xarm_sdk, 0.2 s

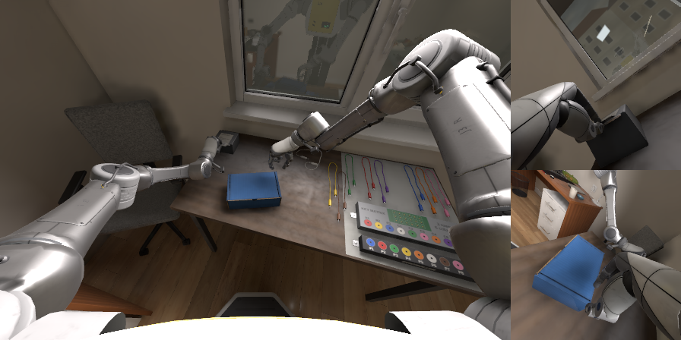R 653 -102 132, 0 1 -100, -1 100 1, 20, tips 14 25 134, 16 76 136, 7 47 80, -11 43 72. L 858 188 86, 78 -12 -62, -61 10 -79, 0, tips 17 -44 133, 18 -56 135, 7 -47 71, -11 -45 63. Base. Head 0 49. Camera 135 0 706, 66 0 -75, 0 -100 0
right.set_servo_cartesian([653.1, -102.3, 131.6, 179.7, 0.0, -179.5])
right.set_gripper_position(162)
right.move_thumb(14.4, 25.2, 134.2)
right.move_index(16.2, 75.8, 135.9)
right.move_middle(6.6, 46.5, 80.1)
right.move_ring(-10.6, 43.3, 71.6)
left.set_servo_cartesian([858.0, 187.5, 86.5, -128.2, 0.1, -98.9])
left.set_gripper_position(0)
left.move_thumb(17.5, -43.6, 133.4)
left.move_index(17.8, -56.4, 135.0)
left.move_middle(6.9, -47.3, 70.7)
left.move_ring(-10.8, -44.7, 62.5)
base.move(0.0, 0.0, 0.0)
head.move(-0.1, 48.7)

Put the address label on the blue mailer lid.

right.set_servo_cartesian([653.6, -102.2, 131.6, 179.7, 0.0, -179.4])
right.set_gripper_position(161)
right.move_thumb(14.2, 25.4, 134.4)
right.move_index(16.0, 76.3, 136.0)
right.move_middle(6.3, 47.0, 79.6)
right.move_ring(-10.6, 43.3, 71.9)
left.set_servo_cartesian([855.8, 188.3, 108.9, -128.5, 0.2, -98.9])
left.move_thumb(19.4, -60.2, 126.4)
left.move_index(22.0, -37.1, 126.2)
left.move_middle(6.9, -47.7, 68.7)
left.move_ring(-10.8, -45.2, 61.5)
base.move(-0.1, 0.0, 0.0)
head.move(0.0, 48.7)
